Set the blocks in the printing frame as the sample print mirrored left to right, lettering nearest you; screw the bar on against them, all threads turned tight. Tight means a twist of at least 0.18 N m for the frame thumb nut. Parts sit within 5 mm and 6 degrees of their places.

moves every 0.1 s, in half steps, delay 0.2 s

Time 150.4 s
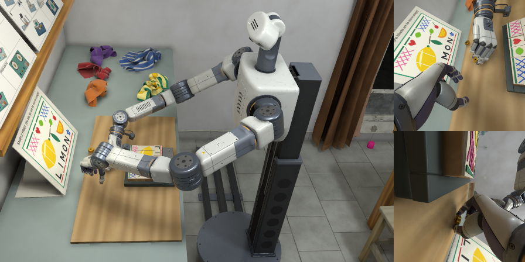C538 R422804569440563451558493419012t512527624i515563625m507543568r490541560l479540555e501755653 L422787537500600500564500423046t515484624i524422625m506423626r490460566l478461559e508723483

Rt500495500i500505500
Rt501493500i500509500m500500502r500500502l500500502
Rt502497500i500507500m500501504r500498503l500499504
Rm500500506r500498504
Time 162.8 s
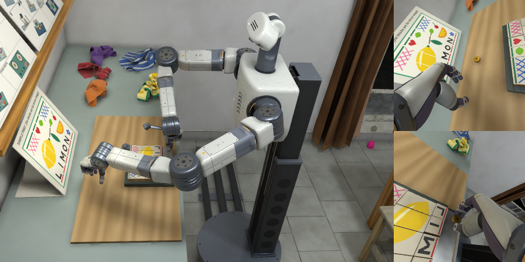C538 R490795598500600500507500600017t515530624i524562625m506562625r490543556l478542551e482711643 L422787537500600500564500423046t515484624i524422625m506423626r490460566l478461559e508723483

hold
hold
L498500524500496500500
L497500554500492500500
L496500592500486500500e470484542
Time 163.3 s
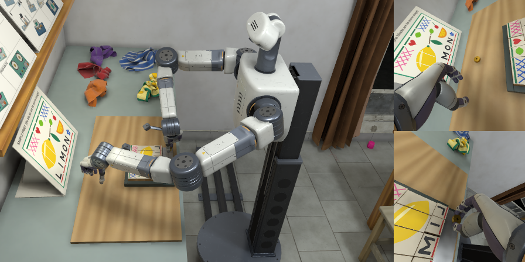C538 R490796598500600500507500600017t515530624i524562625m506562625r490543556l478542551e482711643 L422787537500600500564500423046t515484624i524422625m506423626r490460566l478461559e508723482

L496506612500482500500
L496526620500482500500
L496548610500484500500
L498556574500488500500
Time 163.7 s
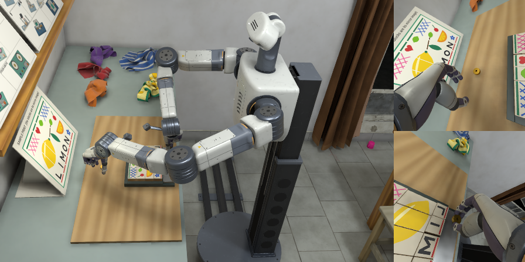C538 R490796598500600500507500600017t515530624i524562625m506562625r490543556l478542551e482711643 L422788553500600500571500429046t515484624i524422625m506423626r490460566l478461559e503721490

L499548530
L499530506
L500510500
hold
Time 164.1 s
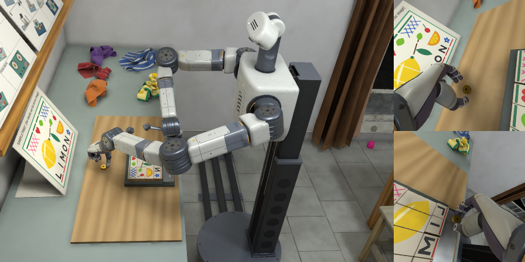C538 R490796598500600500507500600017t515530624i524562625m506562625r490543556l478542551e482711643 L421798569500600500576500435047t515484624i524422625m506423626r490460566l478461559e499726503

hold
L502510500t500487500i500512500m500513499
L502518500500498500500
L500524500t500488500i500513500m500513500
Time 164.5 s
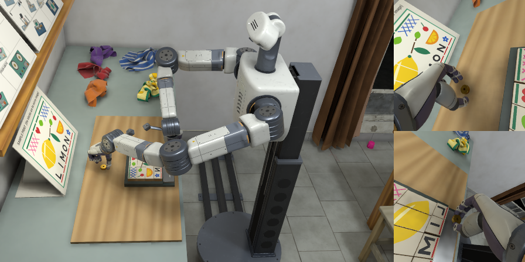C538 R490796598500600500507500600017t515530624i524562625m506562625r490543556l478542551e482711643 L421799569500600500576500435046t515484624i524423625m506423626r490460566l478461559e499727503

L498520500t500494500i500506500m500505500
L500514500t499500500i500506500m500504500
Lt501488496i499506498m500505497r500500499l501500499
Lt503473490i498512495m500512494r500500497l501500497
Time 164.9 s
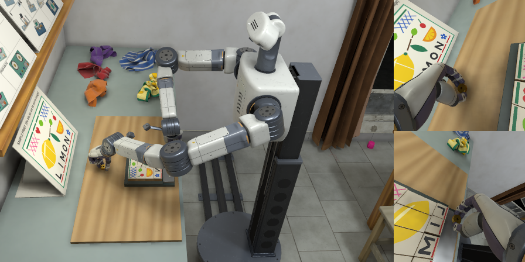C538 R490796598500600500507500600017t515530624i524562625m506562625r490543556l478542551e482711643 L421803569500600500577500436021t515472625i524436626m506436626r490460566l478461559e500729504

Lt505462483i497517493m499516492
Lt505464483i497517493r500500497
Lt504464483i497519493m499517492r500500497l501499497
hold
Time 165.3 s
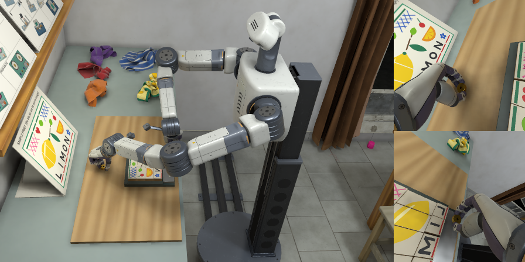C538 R490796598500600500507500600017t515530624i524562625m506562625r490543556l478542551e482711643 L421804569500600500577500436016t515469624i524437625m505438624r490460563l479461557e500729504

Lt504466484i496520492r500500497
Lt504468485m502514493r500500497l500500498
Lt503471487i496519493m502513494l500500498
L500496500t502472488i497518493m501512495r500499498l500500498e498488498
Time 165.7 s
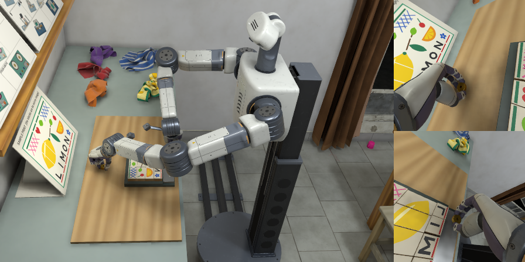C538 R490796598500600500507500600017t515530624i524562625m506562625r490543556l478542551e482711643 L421804569500600500577500436015t516468623i525436625m504440624r490460560l479460554e500729504

L500480500t501473489m500511495l500499498
Rt503525491i497485494 L500460500t500480493i496514495m500508497r499499498
L500438498t501484495i497512496m501507497r499499499
L509428493500502500500t501484495m501506498l500499499
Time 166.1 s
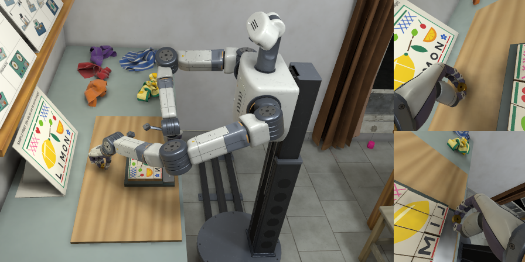C538 R490796598500600500507500600017t515530624i524562625m506562625r490543556l478542551e482711643 L421801570500600500577500436015t516468623i525436625m505439624r491459557l479459552e499727504

L534440477500504500500r500498499
Rt503526490 L564462455500508500500
L600484434500512498500t501479493i497513496m500508497e552474392
L625494425500514498500t502474490i496516494m500510495e568480384
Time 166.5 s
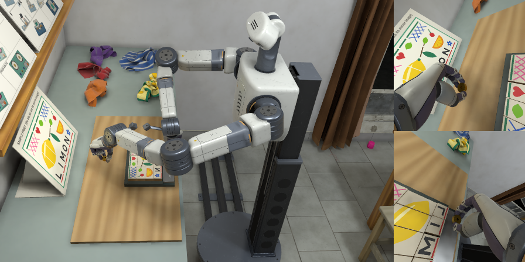C538 R490796598500600500507500600017t515530624i523562625m506562625r490543556l478542551e482711643 L426789566500600500576500434017t516470624i525437625m506439625r490458556l478458551e500720497

Rt503527489m500489495 L638500432500516498500t503471488i496518494m500513494e578484390
L643502446500518498500t503470487i496519493e583490403
Ri498484494 L643500468500518500500t503469487e577494422
Rt503527489 L642502486500518498500t503470487e570500440
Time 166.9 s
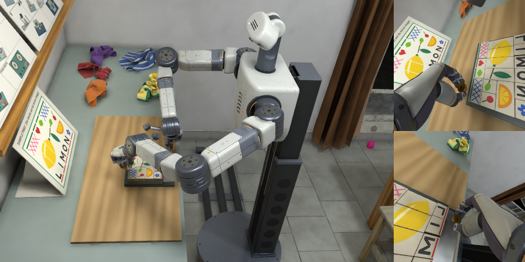C538 R490796598500600500507500600017t515530624i523562625m506562625r490543556l478542551e482711643 L452787552500600500568500427016t515469624i524436626m506439625r490457556l478458550e513716474

L636502504500516498500t503471488e556500457
L627504515500516498500t503473489i497518493m500511495
L603514521500514498500t503475490i497517494
L574524523500510498500t502476491m500510496
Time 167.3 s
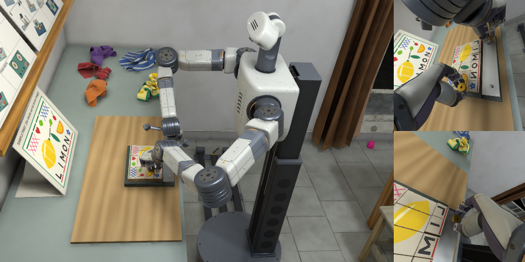C538 R490796598500600500507500600017t515530624i523562625m506562625r490543556l478542551e482711643 L480787550499600500559500419016t515469624i524436626m506439625r490457556l478458550e528715460

L538526521i496516494m499509496
L514522519t502484495i497512496m499506498
L501514512t502485495m500505498
Rt503526490
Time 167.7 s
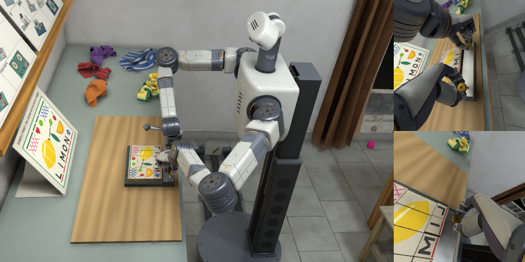C538 R490796598500600500507500600017t515530624i523562625m506562625r490543556l478542551e482711643 L494791554500600500554500416016t515469624i525436626m506439625r490457556l478458550e532720458

hold
Lt502481494i497513496m500507497
Lt502478493i497515495m500508496
L500502502
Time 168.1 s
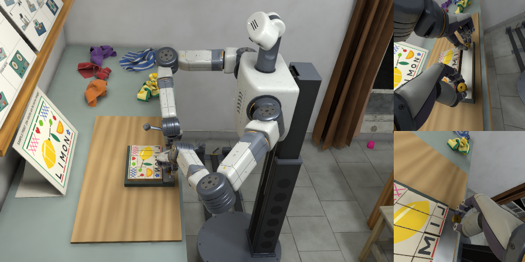C538 R490796598500600500507500600017t515530624i523562625m506562625r490543556l478542551e482711643 L494793556500600500554500416017t516470624i525436626m506439625r490457556l478458550e531721459

L498506502
L500506502m500508497
L500504500
L500504500
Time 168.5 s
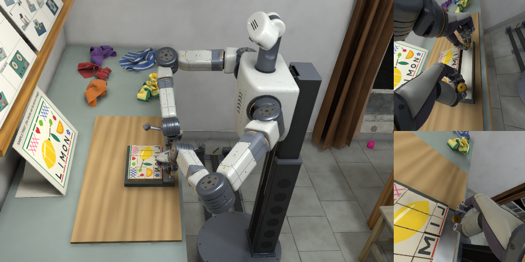C538 R490796598500600500507500600017t515530624i523562625m506562625r490543556l478542551e482711643 L493793556500600500554500416017t516470624i525437626m506439624r490457556l478458550e531722460

L500506500t502480493i496514495m500507497
L500506500
L500508500
L500508500
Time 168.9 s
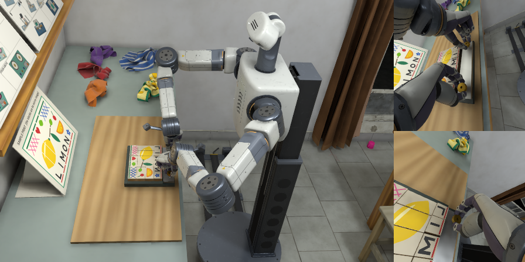C538 R490796598500600500507500600017t515530624i523562625m506562625r490543556l478542551e482711643 L493794556500600500554500416017t516470624i524436626m506439625r490457556l478458550e531722460

L500508500
L500506500
Rm500490496 L502504500
Lt503478492i498515495m500508497
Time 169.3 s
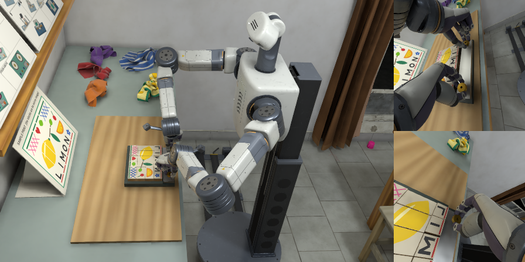C538 R490796598500600500507500600017t515530624i523562625m506562625r490543556l478542551e482711643 L493796556500600500554500416017t515470624i523436626m506439625r490457556l478458550e531723460

Lt503477492
Lt503474490i498517494m500510496
Lt504471488i497519493m499511495
L502500500500504500500m499512495
R500500500500510500500 L502500500500512500500
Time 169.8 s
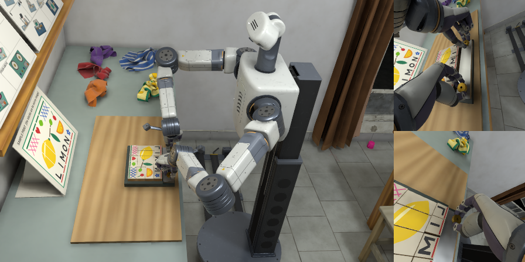C538 R490796598500600500507500600017t515530624i523562625m506562625r490543556l478542551e482711643 L493796556500600500554500416017t515469624i525436625m506439625r490457556l478458550e531723460

R500500500500522500500 L500500500500522500500t504475491i497517494m500510496
R500500500500540500500 L502502502500540498500t503482494i497514495m501506497e469456511
R500500500500552500500 L502502500498554498500t502483494e454438522
R500502500498560500500 L500502500498560500500t502481493
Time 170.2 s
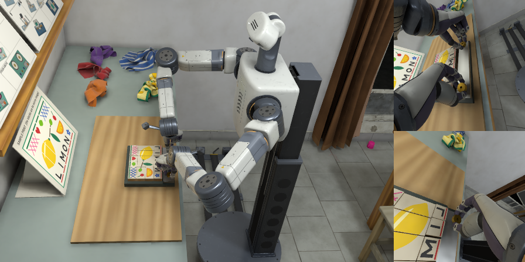C538 R490796598500600500518500598017t515530624i523562625m506562625r490543556l478542551e483712644 L493796556500600500544500410016t516469624i525437625m505440625r490457556l478458550e530721460

R500500500498562500500 L500502500500560500500t502479493i497515495m500508497e472482520
R502500500500564500500e504512526 L500500500500564500500t503472489i497518493m500510496e489526513
R502502500500564500500t504525491i497485495 L502500500500566500500t503468487i496521492m500512495e497552512
R500502500500576500500 L500502498500576500500t503473489i497518493m500510496
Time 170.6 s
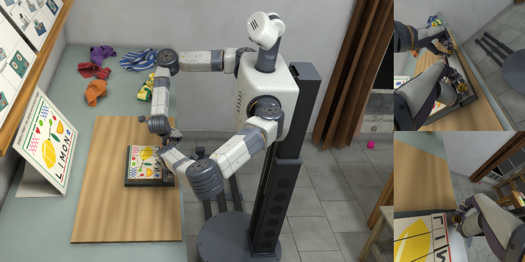C538 R490796598500600500558500582017t515530624i523562625m506562625r490543556l478542551e483715648 L493796556500600500504500400017t516470624i524436625m506439624r490457556l478458550e522712464

R500500500500590500500e511516553 L500502500500592500500t502478492i497516494m500508497
R500502500500600500500 L500502500500602500500t503476491i498518494m500509496
R500502500498602500500e521510578 L500502500500602500500t504473489i497519493m500510495
R500500500498604500500 L500502498498604500500t503477491i497517494m500509496
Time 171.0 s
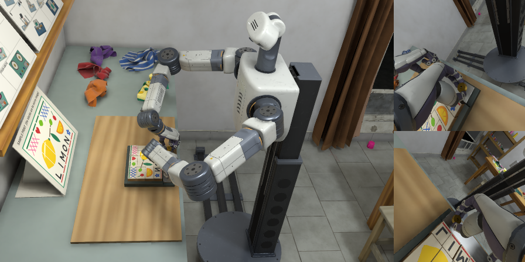C538 R490796598500600500593500537017t515530624i522563625m506562625r490543556l478542551e485718656 L493796556500600500447500415016t515469624i524436625m506439625r490457556l478458550e518721470

R500502500500602500500 L500500498498604500500t503475490i497518493
R500502500500602500500e537500584 L500500498498604500500t504474490m500510496e451494578
R500502500500602500500 L500502498500604500500t503478492i497516494m500508497
R500502500500604502500 L500502498500604502500t503482494i497514495m500506498e459474577
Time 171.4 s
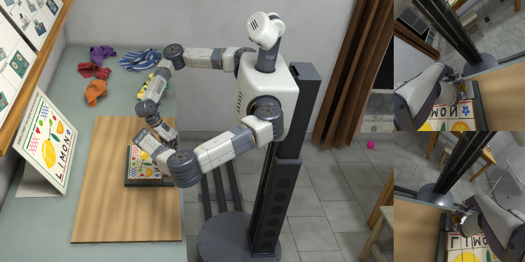C538 R490796599501600500593499464017t515530624i522563625m506562625r490543556l478542551e490720672 L493796557500600500404500473016t515469624i524436625m506439625r490457556l478458550e506723485

R500502500500602502500 L498500498498602502500t503480493i497515495m500507497
R500502500500594500500 L498500498498594500500t504477491i498516494m500509496e475476558
R500502500500578500500 L498502498500578500500t504473489i497518493m500511495
R500502500500570500500 L498502498500570500500t504472489i497519493
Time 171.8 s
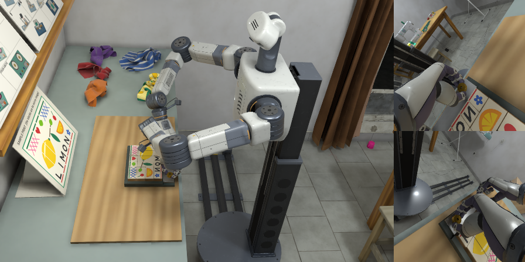C538 R490796599500600500545500411017t515530624i522563625m506562625r490543556l478542551e499718689 L494796557500600500411500545017t515469624i524436625m506439625r490457556l478458550e498719500

R500502500500568500500e522498526 L498500498500568500500t505471488m499512495e490482527
R502502498500568500500e534538527 L496502498500568502500
R500502498500566500500e544568526 L496502500500566502500m499511495
R498502500500554500500t503524491i499486495m500491496e542570520 L498500500500552500500t505472489
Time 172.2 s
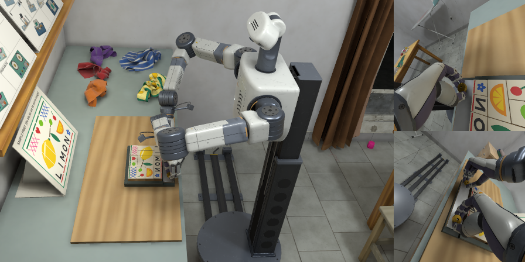C538 R490796598500600500495500400017t515530624i522562625m506562625r490543556l478542551e504716696 L494797557501600500445500583016t515469624i524436625m506439625r490457556l478458550e496716508

R498502500500538500500i499487495 L498500500500534500500t504473489
R498502500502520500500 L496502500502518500500
Rt503525491i498486495 Lt503474490i497518493m501509496
R498502500500502500500
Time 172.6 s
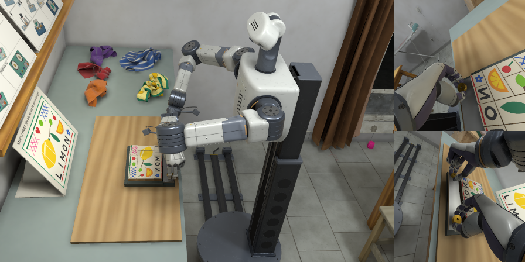C538 R490796598500600499462499408017t514530624i523562625m506562625r490543556l478542551e512727700 L494797557501600499475501597016t516469624i524436625m505440624r490457556l478458550e494713511

Rt504526490m500489496 Lt503475490
hold
hold
hold
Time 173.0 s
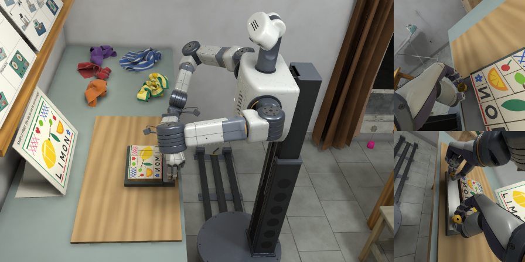C538 R490796598500600499461499408017t514530624i523562625m507562625r490543556l478542551e512728701 L494797557501600499477501597016t515469624i524436625m506439625r490457556l478458550e494712511

L498500500500500500500
hold
hold
hold
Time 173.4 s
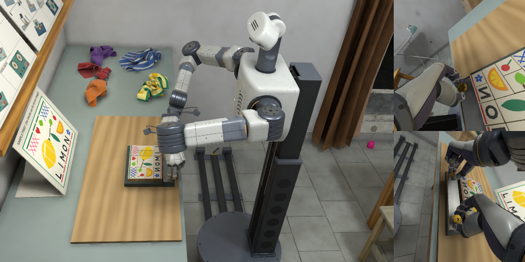C538 R490796598500600499461499408017t514530624i523562625m507562625r490543556l478542551e512728701 L494797556501600499477501597016t514469624i524437625m506439625r490457556l478458550e494712511

R500502500502498500500t503517495i498490497m499493498 L498500500502496502500t503483495i498512497m500506498
R500500500502496498500t501504499i500498499m500498499 L496500500502494502500t501496499i499503499m500501499
Rt500498500i500501500m500501500 Lt500502500i500498500m500499500
R500498502500496500500t500496500i500503500m501503500 L496498502502492500500t500503500i500496500m500497500
R500494502500478500500t500496500i500504500m500504500 L496494502502476500500t500503500i500496500m500497500
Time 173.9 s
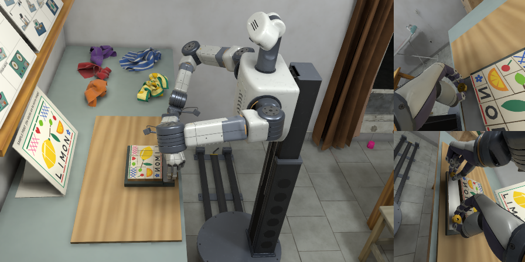C538 R490796599500600500462500408018t515530624i523563626m507563626r490543556l478542551e512728700 L494796556501600499476501597018t514470624i524436626m506439625r490457556l478458550e494712511

R500492500500458500500 L496492500502456502500
R500494500500442500500t500499500e467450483 L498496500502440502500i500500499
R498498500500432500500m500501500r500500501 L500500500500432500500i500501500
R496500500500428500500r500499502l500499502 L500500500500428500500
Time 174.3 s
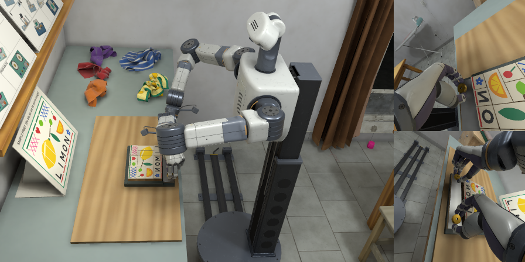C538 R490795599500600500477500403027t515525624i523567625m507567626r490543556l478542551e510724700 L493795556500600500461500592025t514474624i524432625m506434625r490457556l478458550e495713510

R498500498498420498500r500499504e467496463 L500500500502420500500e513518461
R500498498498412498500t500501500l501498505 L500500500502412500500m500501499
R500498498498402500500m499500500r500498506l500499503 L500500498500402500500e521510446
R502500498500394500500l500500503e454512428 L500502498500396500500
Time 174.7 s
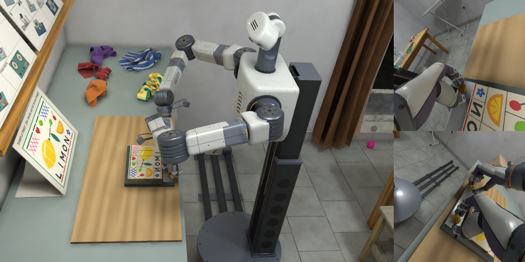C538 R490795599500600501527501404028t514525624i524567625m507568626r490542558l478541553e503719694 L493795556500600500420500560025t514474624i524433625m506434625r490457556l478458550e497717504

R500500498500392500500r500499505l500500503 L498500498502394500500
R498500498500390500500r500500502l500500502e452500407 L500500498502394500500
R500500498500390500500r500500502 L500500498500392500500
R500500498500392500500l500500501e464492408 L500500498500392500500e555498419
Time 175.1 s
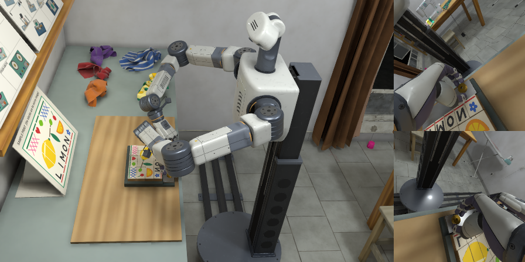C538 R490795599500600500585500447027t515526624i524567625m506568626r490540564l478540557e494721680 L493795556500600499400500491025t514474624i524433625m506435624r490457556l478458550e502720491

R500502500502390500500l501499502 L502500498502392500500
R500502500502390502500e475486416 L502500498502392502500
R500500500502400502500 L502500498500400502500
R500500500500410500500 L502500500500410502500m500500501e544478452
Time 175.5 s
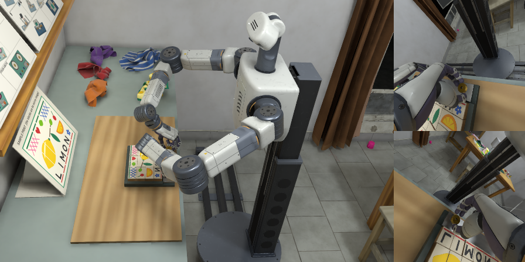C538 R490794598501600499597499522027t515526624i524567625m506568626r490540566l478540559e486720662 L493795556501600499435500424025t514474624i524433625m506434624r490457556l478458550e513720475

R500502500500416500500 L502500502500418502500
R500506500500422502500e493482461 L502502502502424502500m500501500e535496471
R500506500500428502500 L504504502502428500500e544534474
R500506500502432500500 L504504500502432500500t501500500m500499500r500502503l500501501e554566479
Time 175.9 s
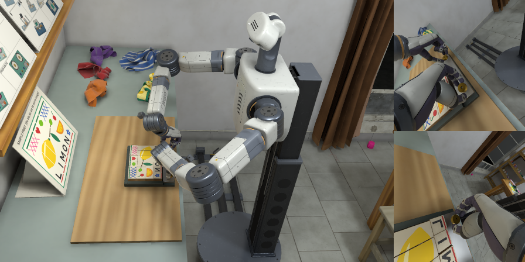C538 R490795598501600500562500579027t515526624i524567625m506568626r490540566l479539560e484717650 L493796556500600499497499400026t514474624i524433625m506434625r490457556l478458550e523717464

R502508500502442500500 L500504500500440500500m500498500r500502506l500502505
R500506500500456500500 L498504500500452502500e533550495
R500502500500478500500 L498502502500474502500r500500504
R500502500500492500500 Lr500500502l501501504
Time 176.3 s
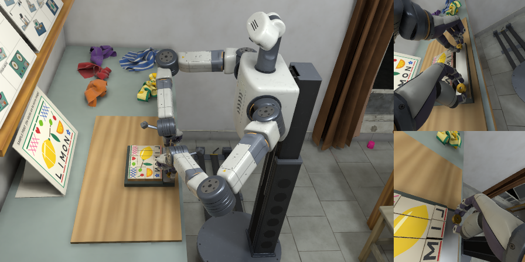C538 R490796598500600500517499599027t515526624i524567625m506568626r490540566l479539560e483714644 L494796556501600500544500410026t514474624i524433625m506433625r490459559l478459552e532726460

Lr500500502
Lr500500502
Li500499500r500500502l500500502
Ri500499500m500498499 L500500500i500501500r500501502
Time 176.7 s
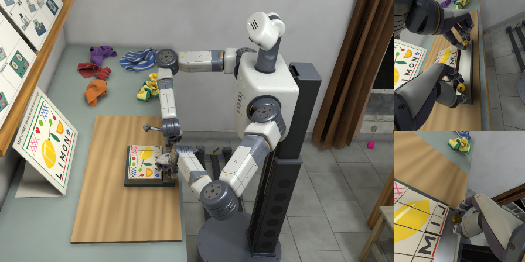C538 R490796598500600500507500600027t515526624i524567625m506568626r490540566l479539560e483713644 L493796556500600500554500416026t515474624i524433625m506433625r490459563l479461558e534730460

Rt500504500i500495500m500494499 Lt500496500i500505500m500504500
R500500502m500495500 Lr500500501
R500500502500502500500t500504500i500495500m500496500 L500500500500502500500i500505500m500504500
R500500502500504500500t501501500i500498500m500500499 L500500500500504500500t501500500i500502499m501500500
R500500500500520500500t502517495i499492497m500493497r500500498l500500498 L500502500500520498500t502485495i498508497m500506497r500500499l501500499
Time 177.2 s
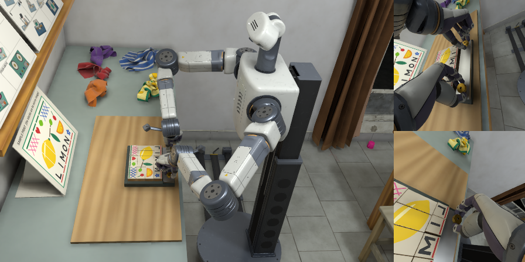C538 R490796598500600500507500600021t515528624i524564626m506564626r490540566l479539560e483713644 L493796556500600500554500416021t515472624i524436626m506436625r490460566l478461559e534730460

R500500500500544500500t504530488i498486494m500487494r500500497 L500502500500544498500t503471488i497515494m499512494r500500497l501500497
R500500500500562500500t505536484i497483493m499484493l501500497 L500500500500562500500t504464484i497519493m499517492e463454511
R500500500500570500500r500500497 L498500500500570500500r500500497l501500497
R500498502500572500500t506535484i497482493m499483492r500500497l501501497e505516531 L498500502500572500500i497520493r500500497l501500497
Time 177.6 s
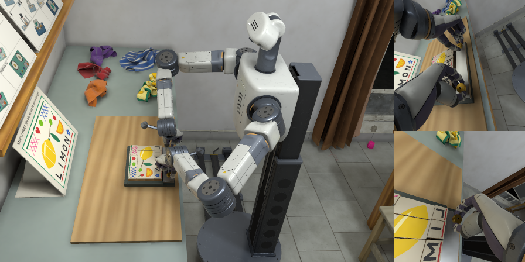C538 R490796598500600500528500596017t514530624i524562625m507563625r490540564l479539558e483715645 L494797556501600500535500406017t516469623i523437625m505437624r490460564l479461558e532727460

R502498502500582500500t505533485i497482494m500484493r500500497 L500500500500582500500t503467485
R502500500500590500500t505532486i497484494m500486493r500500497l500500498e510514549 L500500500500592500500t502468486i497518493m500514494r500500497l500500498
R500500500500596500500t505529488i497486495m500487494r500500497l500500498 L500500500500598500500t502472488i497517494m500512495r500500497l500500498
R502500500498598500500t505525491i497488496m500489496l500500498e516510568 L500500500500600500500t501475490i498515494m500511495
